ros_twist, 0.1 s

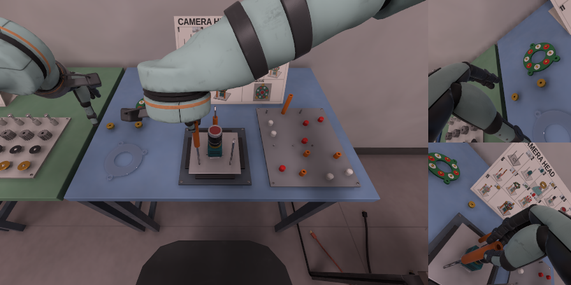R 400 47 199, 0 0 -100, 100 -9 0, 8, tips 13 27 104, 21 46 105, 5 49 105. L 447 286 206, 0 0 -100, -94 -34 0, 81, tips 13 10 103, 18 -89 104, 3 -90 105. Base. Head 0 48. Camera 131 1 508, 58 0 -82, 0 -100 0

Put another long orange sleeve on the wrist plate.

right_twist: {linear: {x: 0.001, y: 0.002, z: -0.152}, angular: {x: 0.00, y: 0.00, z: 0.00}}
right_gripper: {position: 0.000}
right_thumb: {thumb_x: 0.000, thumb_y: 0.000, thumb_z: 0.000}
right_index: {index_x: 0.000, index_y: 0.000, index_z: 0.000}
right_middle: {middle_x: 0.000, middle_y: 0.000, middle_z: 0.000}
left_twist: {linear: {x: 0.000, y: 0.000, z: 0.000}, angular: {x: 0.00, y: 0.00, z: 0.00}}
left_gripper: {position: 0.081}
left_thumb: {thumb_x: 0.000, thumb_y: 0.000, thumb_z: 0.000}
left_index: {index_x: 0.000, index_y: 0.000, index_z: 0.000}
left_middle: {middle_x: 0.000, middle_y: 0.000, middle_z: 0.000}
cmd_vel: {linear: {x: 0.000, y: 0.000}, angular: {z: 0.00}}
head: {pan: 0.00, tilt: 0.00}
